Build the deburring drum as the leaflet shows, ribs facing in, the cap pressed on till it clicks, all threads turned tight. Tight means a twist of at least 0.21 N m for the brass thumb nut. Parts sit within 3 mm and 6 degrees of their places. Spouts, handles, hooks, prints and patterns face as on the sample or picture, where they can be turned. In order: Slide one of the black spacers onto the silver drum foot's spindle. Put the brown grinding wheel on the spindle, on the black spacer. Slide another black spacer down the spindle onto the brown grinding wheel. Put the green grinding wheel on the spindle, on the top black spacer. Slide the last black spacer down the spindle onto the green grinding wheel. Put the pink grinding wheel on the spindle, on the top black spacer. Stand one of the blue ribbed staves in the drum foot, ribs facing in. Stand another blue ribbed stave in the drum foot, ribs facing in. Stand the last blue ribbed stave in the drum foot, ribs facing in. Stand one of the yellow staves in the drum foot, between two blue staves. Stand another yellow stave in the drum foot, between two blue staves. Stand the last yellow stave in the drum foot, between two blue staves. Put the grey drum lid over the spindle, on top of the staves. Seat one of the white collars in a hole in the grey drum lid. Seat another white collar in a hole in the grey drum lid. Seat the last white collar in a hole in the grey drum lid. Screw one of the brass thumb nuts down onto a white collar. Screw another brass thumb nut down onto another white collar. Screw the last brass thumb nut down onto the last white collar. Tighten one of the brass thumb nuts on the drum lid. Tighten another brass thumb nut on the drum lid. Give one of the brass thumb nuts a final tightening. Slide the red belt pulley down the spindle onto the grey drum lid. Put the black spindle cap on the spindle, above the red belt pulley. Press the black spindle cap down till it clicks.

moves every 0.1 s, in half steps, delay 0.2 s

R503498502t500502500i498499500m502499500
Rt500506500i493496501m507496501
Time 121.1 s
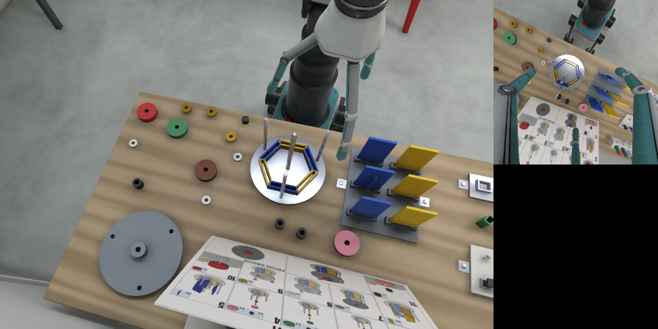C565 R532618331500600500594500465175t500404700i583548700m417548700e469520390

Rt500524505i477487506m523487506
Rt500528506i476486506m524486506
Rt500528504i475486504m525486504
Rt500523501i481489501m519489501
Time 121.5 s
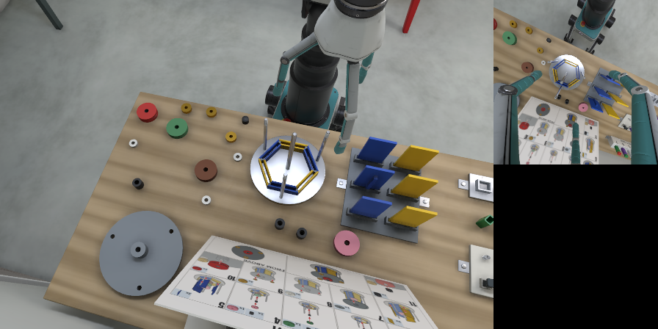C565 R532618331500600500594500465142t500422703i567539704m433539704e469520390

Rt500518499i485491499m515491499
Rt500514498i489493498m511493498
Rt500511497i491495497m509495497
Rt500511497i491495497m509495497
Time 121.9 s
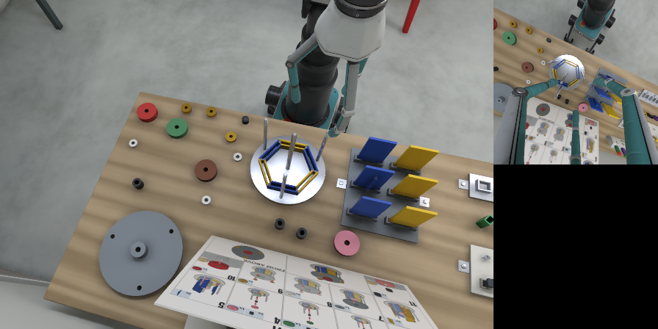C565 R532618331500600500594500465083t500453705i542524705m458524705e469520390

Rt500510497i491495497m509495497
Rt500506497i493496497m507496497
hold
hold
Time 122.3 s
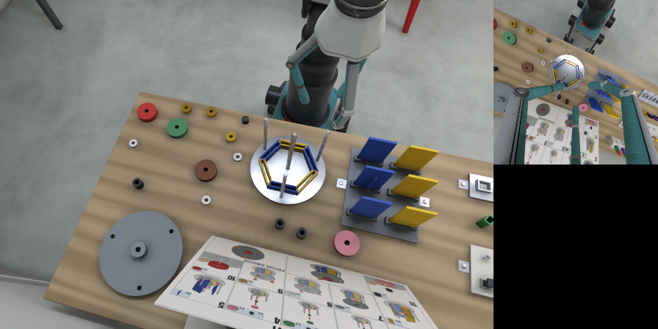C565 R532618331500600500594500465054t500467701i530517701m470517701e469520390

hold
hold
hold
R504498501
R506496502
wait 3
R501502498i499500500m501500500
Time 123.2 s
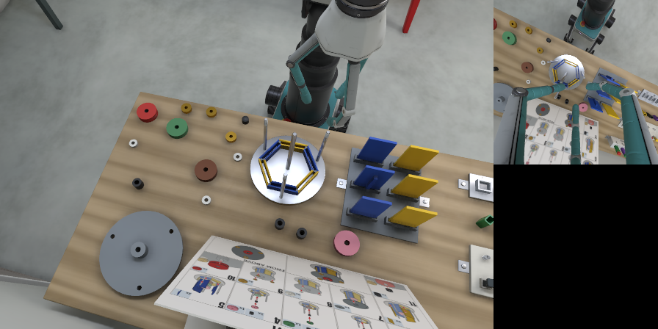C565 R532618331500600500594500465050t500468699i527515700m473515700e469519390

R499516484500494500500
R497536466500486500500t500510498i486492496m514492496
R493570431500472500500t500501501i498499500m502499500
R489600403500460500500t500504500i494497499m506497499
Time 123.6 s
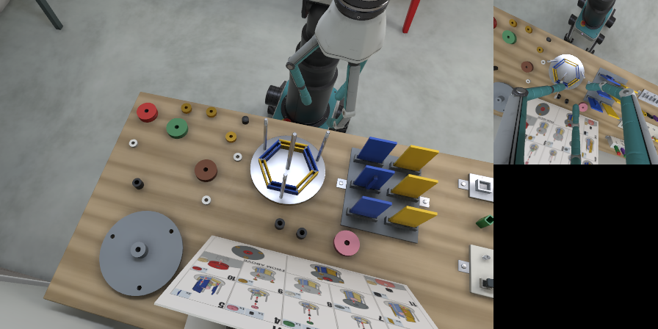C565 R532619330500600500594500466047t500469699i526515700m474515700e469520389

R485622381500454500500t500499501i505503502m495503502
R484632372499450502500
R484636372497448500500i504502501m496502501
R486638376497450500500e523642410
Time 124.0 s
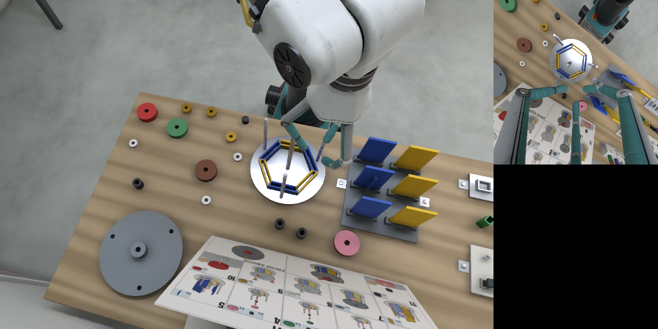C565 R530635315501600501599500486038t500473699i521513699m479513699e470531378

R487640395497456500500e518644424
R491636417497466500500e517632438
R495612449
R498578476497490500500
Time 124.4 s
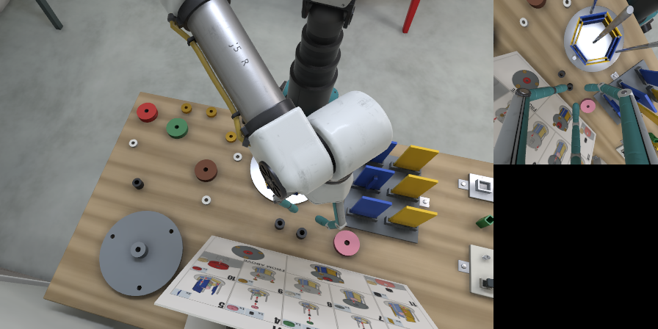C565 R527657296500600502599499513042t500473699i524514700m476514700e474553363

R500542493
hold
hold
hold
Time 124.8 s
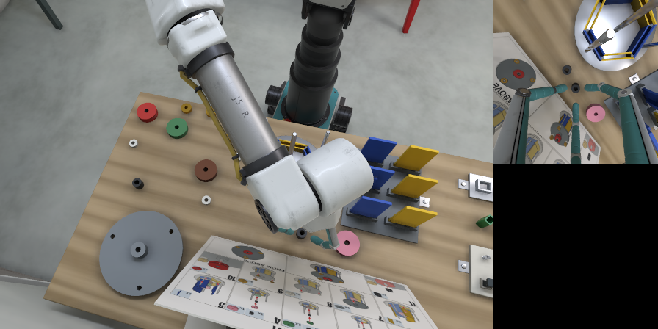C565 R526670291500600501598499520042t500473699i524514700m476514700e476566358

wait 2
R503512502t500505500i495497500m504497500
R503528502e496530495
R503542502t500505500i495497500m505497500e493546493
R503546502t500505500i496497500m505498500e493548493
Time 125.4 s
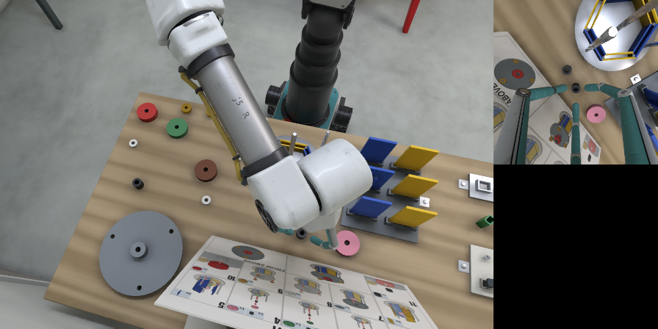C565 R526671291500600500598500520039t500475699i522513700m477513700e476566357

R502536501t500505500i496497500m505498500
R502522501t500505500i495497500m505497500
R502508501t500505500i495498500m504497500
R503502502t500505500i495498500m504497500
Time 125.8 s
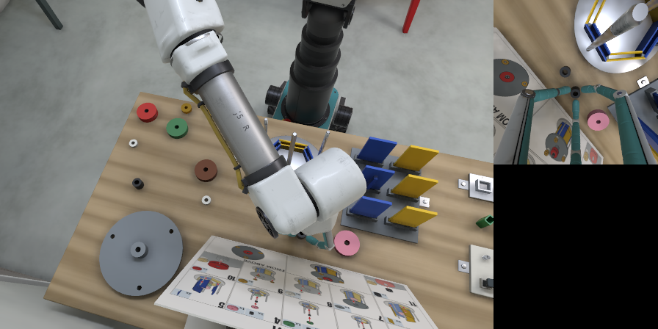C565 R526678291500600501598500520024t500482699i516509700m484510700e475572356

Rt500502499i497498499m504498499
Rt500506497i492494496m509495496
Ri491494496m510494496
Ri492495497m508495497
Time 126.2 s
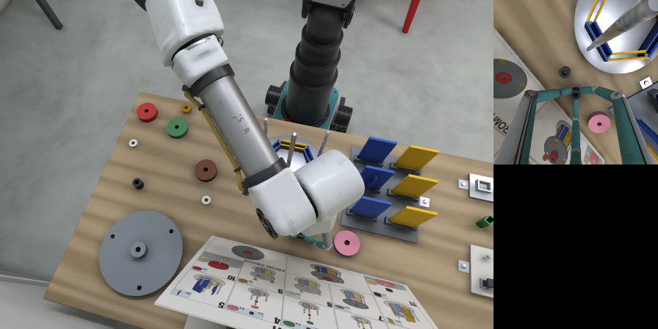C565 R526679291500600500598500520018t500485700i513508700m486508700e475573356

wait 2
R502484501
R502466501
R502432501
R503402502
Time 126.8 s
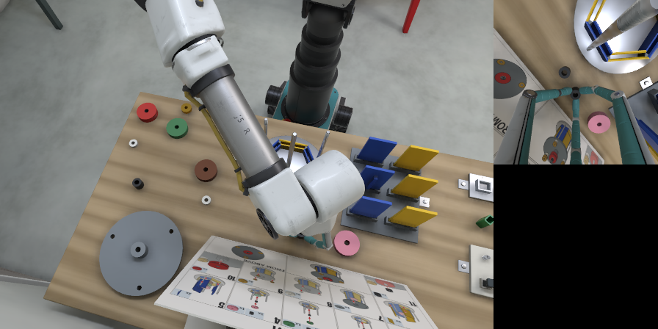C565 R526679291500600501598500520016t500485699i512507699m487508699e475573356

R501374506
R500362517
R495356541500498500500
R492358569500496500500
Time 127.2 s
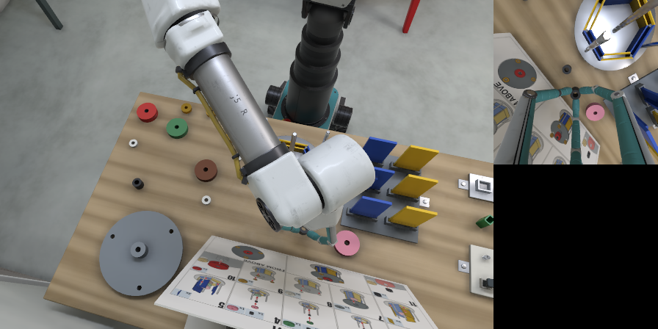C565 R526666291500600500598500520016t500485699i512507699m488508699e474566358

R490364596500494500500
R486372615502494501500
R485388630502494501500
R483408636502494501500e436426585
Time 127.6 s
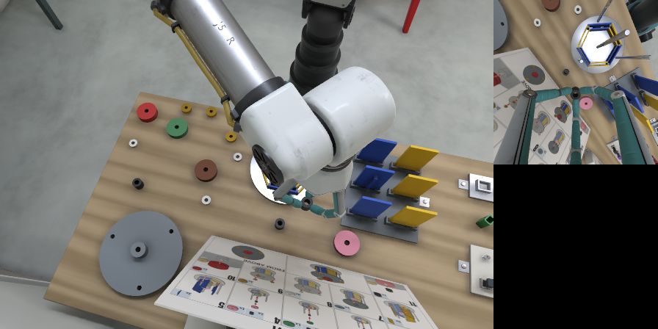C565 R525644300500600500598500521016t500485699i512507699m488508699e467551366

R485454627502494501500
R489498608503494500500
R493530574
R497538542
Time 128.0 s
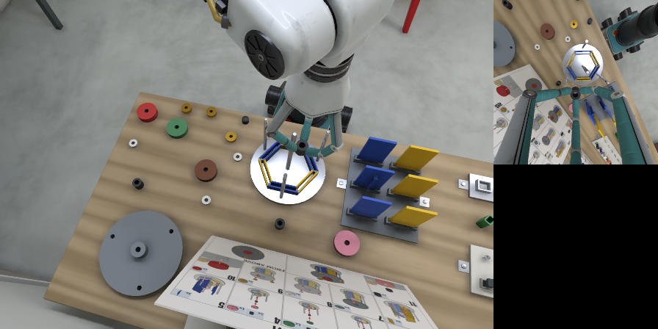C565 R522628320500600499597500525016t500485699i512507699m488508699e457538380

R500528517i493494497m507494497
hold
R503504502
R503500502
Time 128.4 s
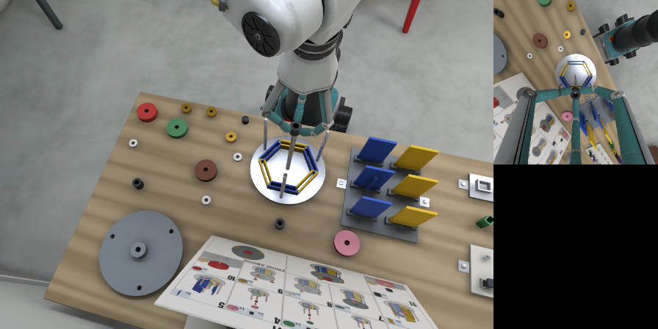C565 R521633330500600500597500526016t500485699i513507699m487508699e453538383

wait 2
R504500501
R504504501
R506506502
R504508501
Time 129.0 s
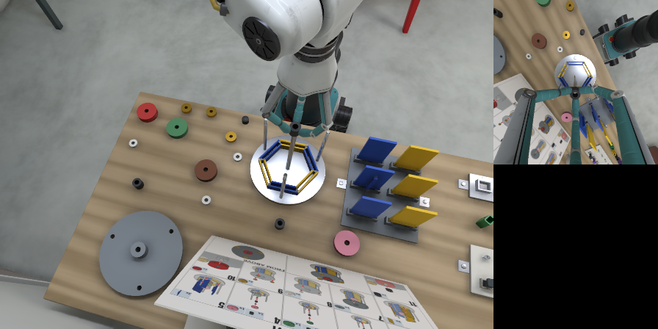C565 R521634330500600501597499526017t500485699i513507699m487507699e453538382

R503510502
R503512502
R503514502
hold
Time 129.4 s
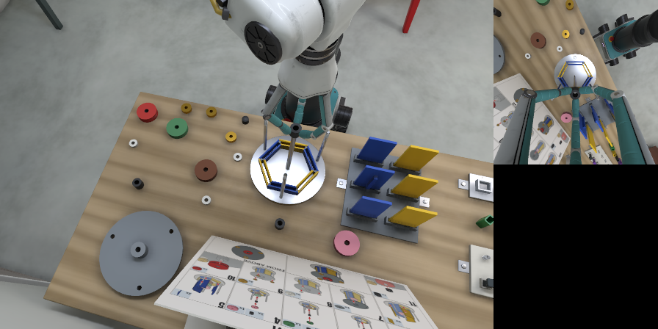C565 R521635330500600501597499526017t500485699i513507699m487507699e453539382

R502506501
hold
hold
hold
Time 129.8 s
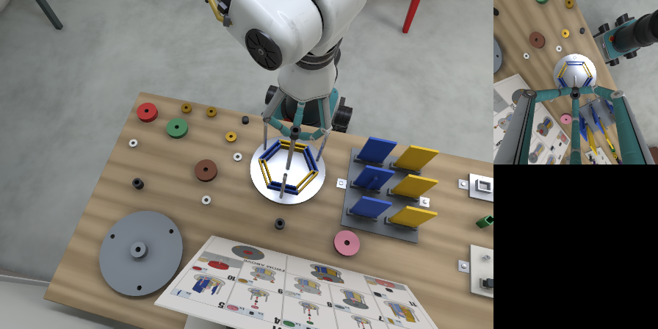C565 R521637330500600501597499526017t500485699i513507699m487507699e453540381

R504512501
R504530501
R504564501
R503592500
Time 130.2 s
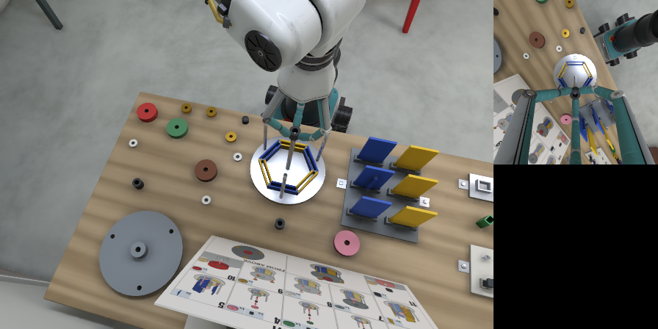C565 R521638330500600501597499526017t500485699i513507699m487507699e453540381

R502614501
R502626501e507552463
R503626502e510554463
R503622502e510560463
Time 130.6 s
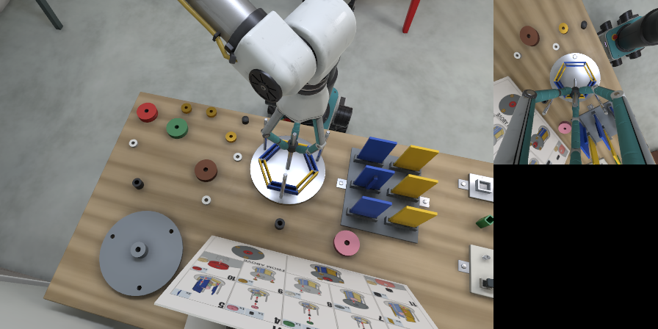C565 R521653330500600501597499526017t500485699i513507699m487507699e453546377

R503598502e507552470
R502572501
R502542501
R503522502
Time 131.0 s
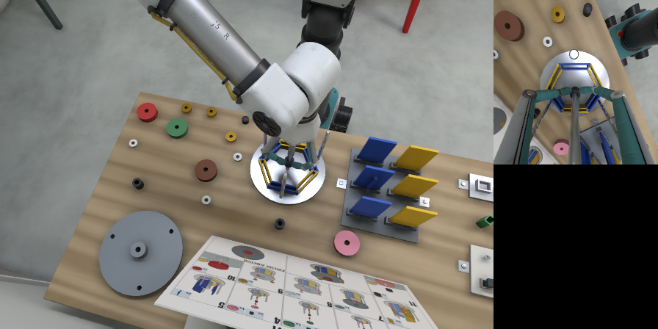C565 R521672330500600501596499526017t500485699i513506699m487507699e455554371

hold
hold
hold
R502496501t500505499i495496498m505496498
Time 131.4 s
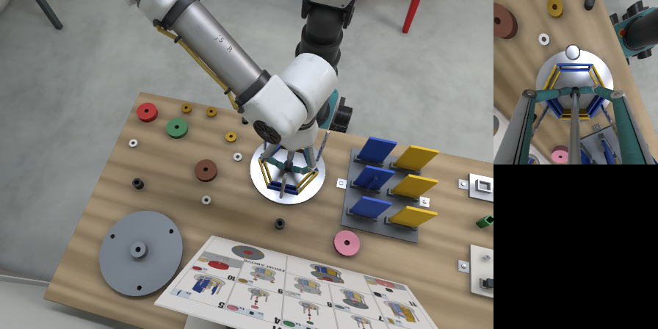C565 R521676330500600501597499526017t500485699i513506699m487507699e456557369

R502494501t500502499i498499499m502499499
R502480501t500499500i501500500m499500500
R502462501t500499500i501501500m499501500
R502430501t500498500i502501500m498501500
R502398501t500498500i502501500m498501500
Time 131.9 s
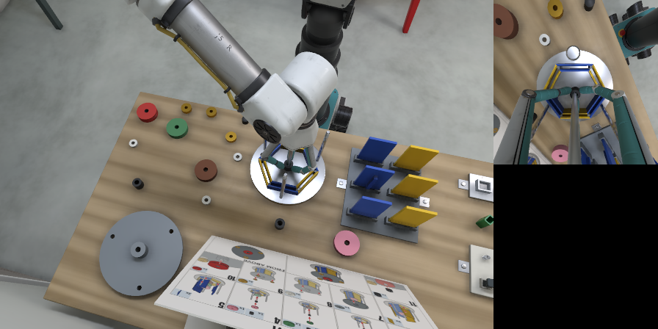C565 R521675330500600501597499526019t500483699i514507699m486508699e456557369

R503372502t500494500i506503500m495503500
R503356502t500489500i510506500m490506500
R502352501t500485500i513508500m487508500
R497356500t500484500i514509500m485508500
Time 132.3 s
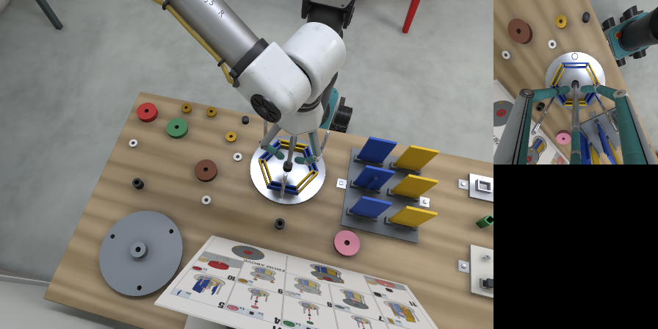C565 R521659330500600500597499526030t500478699i519510699m482510699e454550374

R477380501t500489500i511507500m489506500
R452414502
R416476501e444502546
R387534500
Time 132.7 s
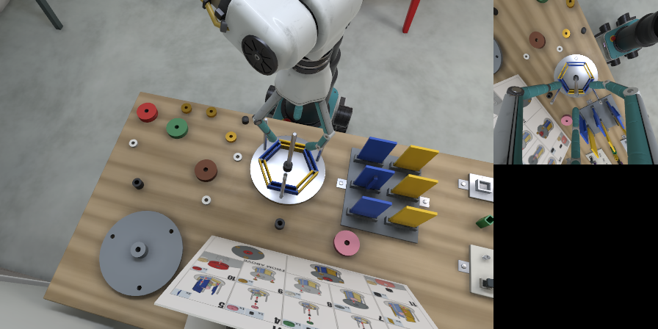C565 R519637330500600500596500526067t500460699i535520699m465520699e452541381

R371582498
R368606498
R370616500
R374620500e428582532
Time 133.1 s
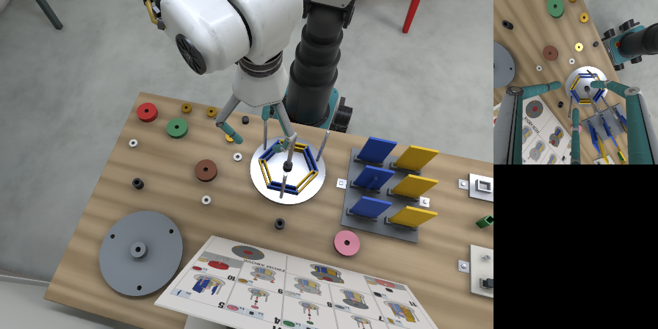C565 R501642330501600501597499526069t500459699i536521699m464520699e441543389

R381620501e431592531
R393618502
R420598501
R452570502e472558512
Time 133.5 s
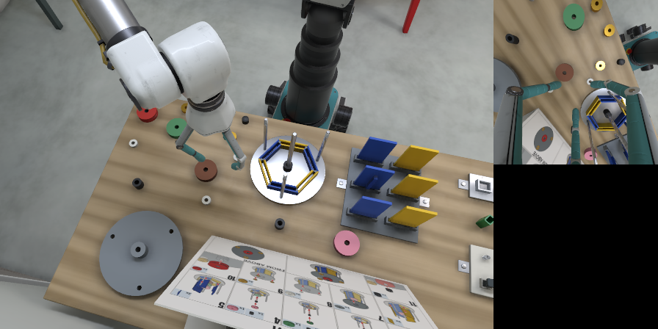C565 R481662329501600501596499526069t500459699i536521699m464520699e429556394

R480538500
R494516501
R500502500499500502500
hold
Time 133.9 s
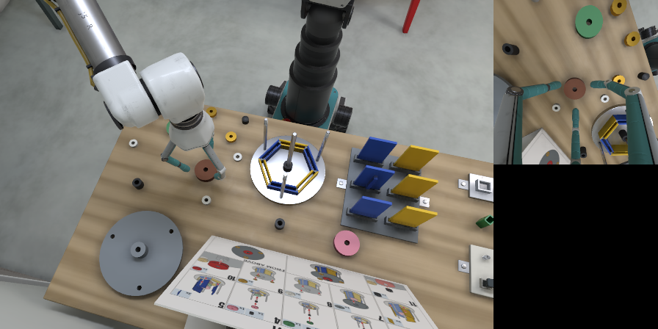C565 R472674330501600501596499526069t500459699i536521699m464520699e424566396

hold
hold
R503512500t500505500i496498500m504498500
R503526500
R502540501t500505500i496498500m504498500
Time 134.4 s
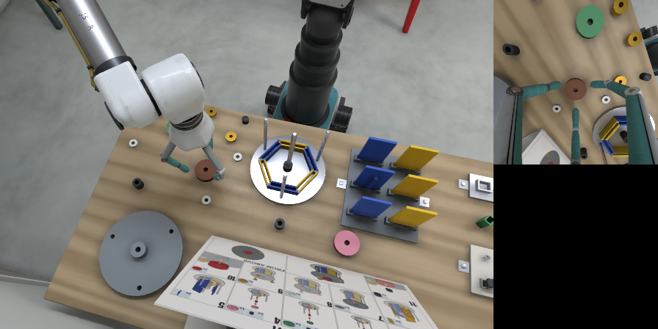C565 R472674330500600500596500526069t500459699i536521699m464520699e424567396

R502542501t500504500i496497500m504498500
R502532501t500504500i496497500m504498500
R502520501t500504500i496497500m504498500
R502508501t500504500i495498500m504497500
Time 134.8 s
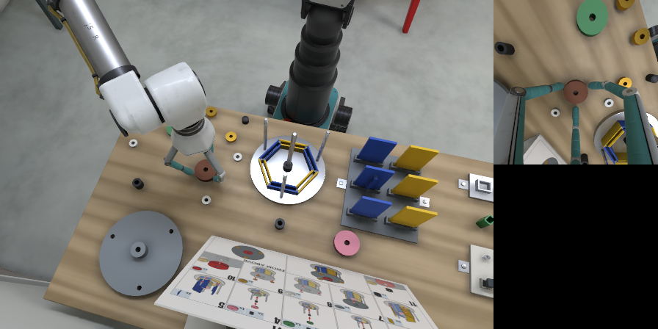C565 R472679329500600501596500526058t500466699i531518700m469518700e424570395

Rt500504500i495498500m504497500
Rt500499500i495498500m504497500
R502502501t500502499i497498499m504498499
Rt500507499i492495498m509495498
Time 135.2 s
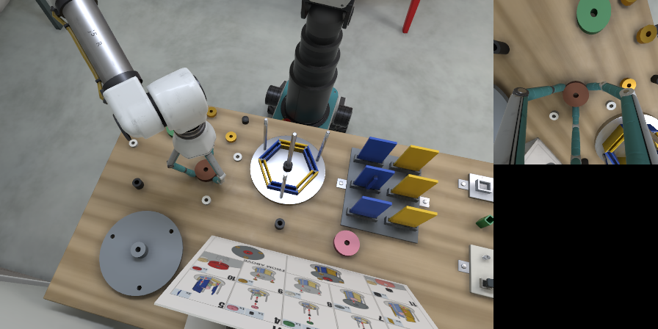C565 R472681329500600500596500526049t500470699i527515700m472516700e424571394

Rt500510498i489494497m511494497
hold
Rt500507498
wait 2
R502486501
R502468501
R502432501
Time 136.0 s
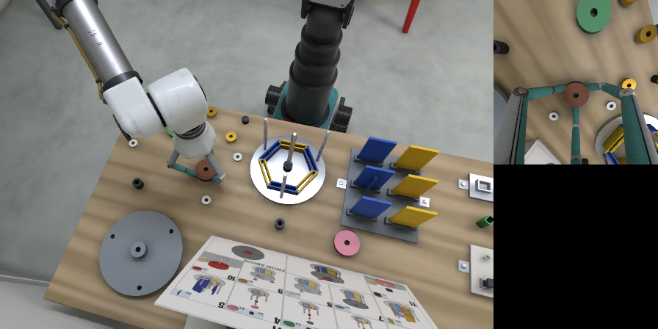C565 R472682329500600500596499526047t500471699i526515699m473515699e424571394

R506398502499498502500
R526372502500494500500e505440521
R549360501500486500500
R580360501500478500500
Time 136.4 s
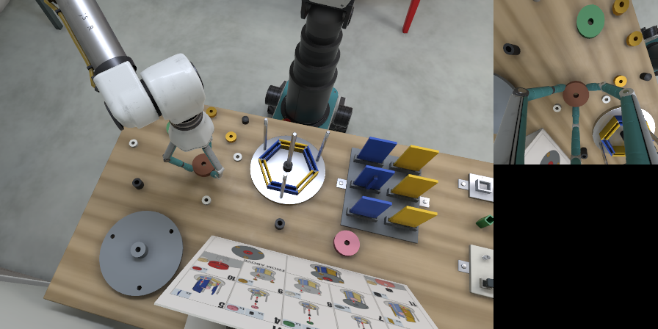C565 R472671329500600500596500527047t500471699i526515699m473515699e424567396

R606366503500470500500
R623372505502466501500
R631378503502464501500
R638390504500460500500
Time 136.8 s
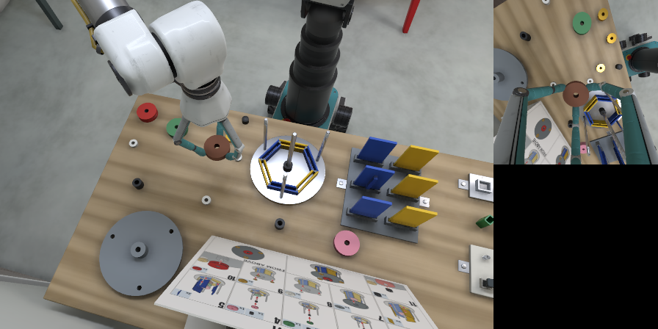C565 R484649329500600500592500538047t500471699i526515699m473515699e428557396

R644410503500460500500e576452449
R638452504500460500500
R624490503500466500500
R589520503501476498500
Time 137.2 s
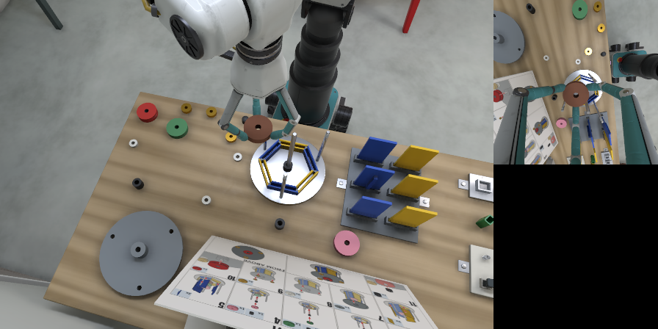C565 R506632329500600500582500557047t500471699i526515699m473515699e439547388

R555530503501484498500
R526524502
R510512503
R505504504498500499500
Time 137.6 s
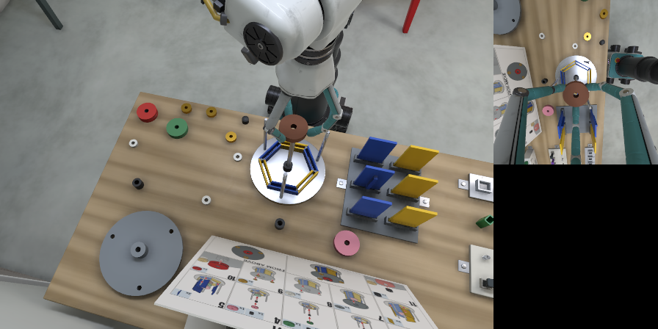C565 R520635330500600501573500568047t500471699i526515699m473515699e449546380

R503500502
hold
hold
hold
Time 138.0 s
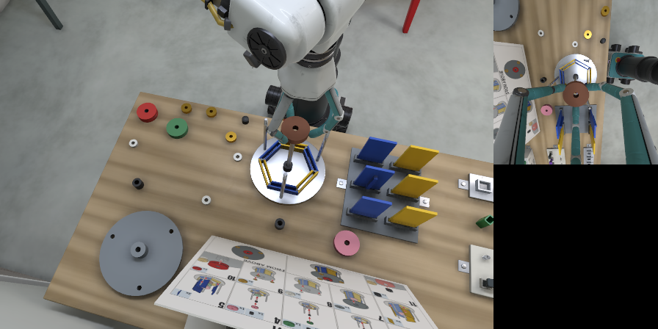C565 R521636330500600500573500569047t500471699i526515699m473515699e449547379

R503502500
R503504500
R504508501
R503508502
R503510502
R503512502
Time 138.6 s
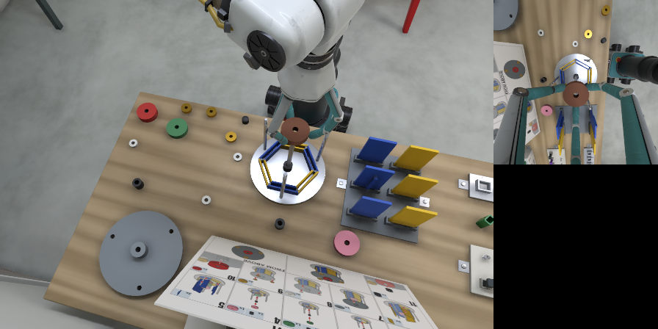C565 R521637330500600500573500569047t500471699i526515699m473515699e449547379

R502510501t500507499i490493498
hold
hold
hold
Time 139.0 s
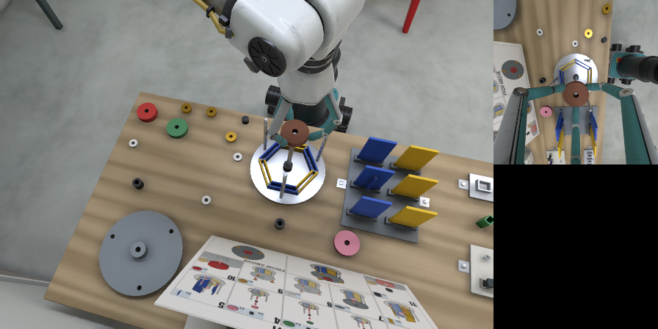C565 R521639330500600500573500569047t500471699i526515699m474515699e449548378

R503512502
R504528501
R503556502
R503580500
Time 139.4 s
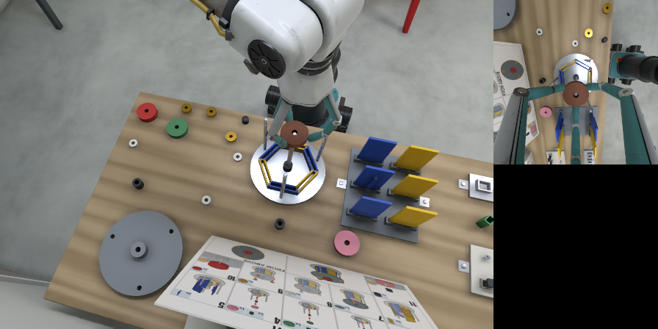C565 R521640330500600500573500569047t500471699i526514700m474515699e449549378

R502602501e503544475
R502610501
R503612502
R503606502
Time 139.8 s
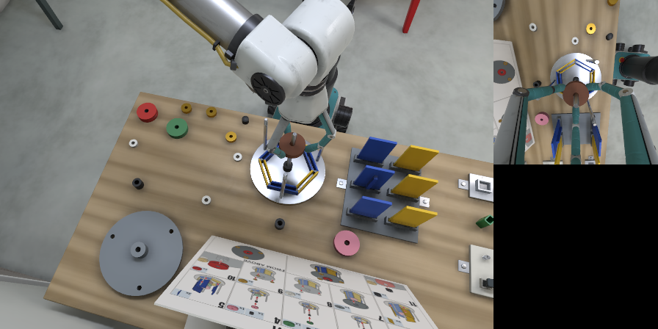C565 R521653330500600500573500569047t500470699i526514700m474515699e449554375

R503588502
R502562501
R502538501
R502518501
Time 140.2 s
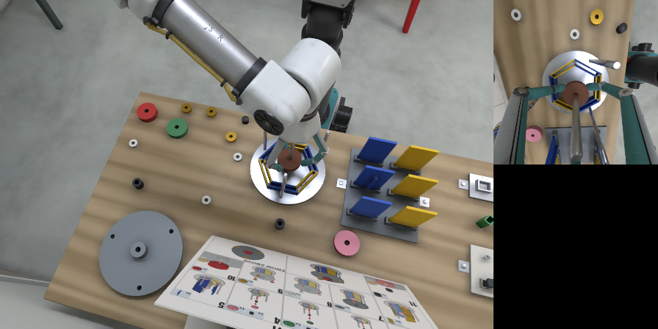C565 R521670330500600500573499569047t500470699i526514700m474515699e450562371

R503508502
hold
hold
R502498501
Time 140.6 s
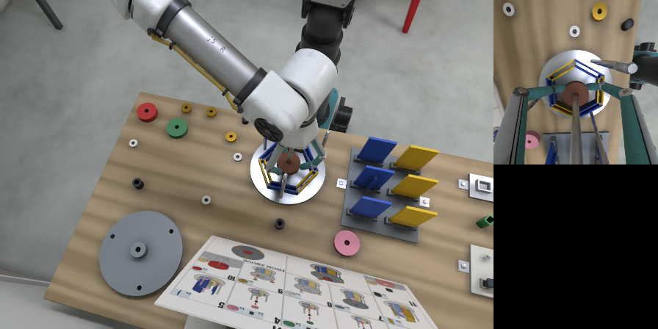C565 R521674330500600500573500569047t500470699i526514700m474515699e450565370

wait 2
Rt500504499i494497498m505497499
R502496501t500499500i500500501m500500501
R503492500i501500500m499500500
R503488500t500498500i501501500m499501500
R503476500t500498500i502501499m498501499
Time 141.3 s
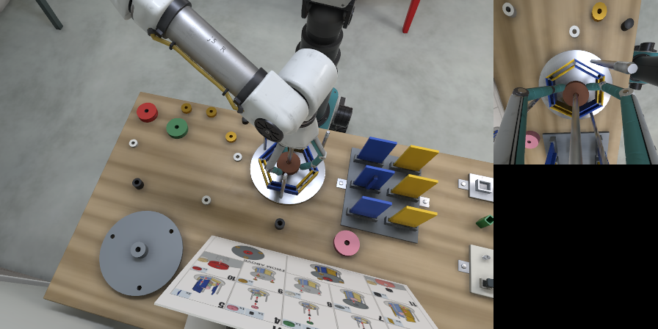C565 R521674330500600500573500569049t500470699i527515700m473516700e450565370

R502460501t500497500i502501500
R498430499t500496500i505503500m497502500
R492400494500498500500t500496500m497502500
R473376476500494500500i502502500
